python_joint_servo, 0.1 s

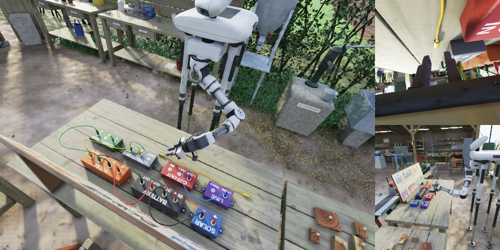R joints -80 63 87 106 -104 -73 -121, 702 40 58, 14 -73 -67, 98 20 -1, 25. Torso joints 667. Base. Camera 1208 311 854, -67 -24 -71, -42 90 9
arm.servo_j([-1.402, 1.095, 1.523, 1.845, -1.822, -1.275, -2.115])
arm.gripper.move(0.025)
torso.move(0.667)
base.move(0.000, 0.000, 0.000)

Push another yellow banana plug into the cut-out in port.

arm.servo_j([-1.367, 1.059, 1.558, 1.835, -1.769, -1.233, -2.125])
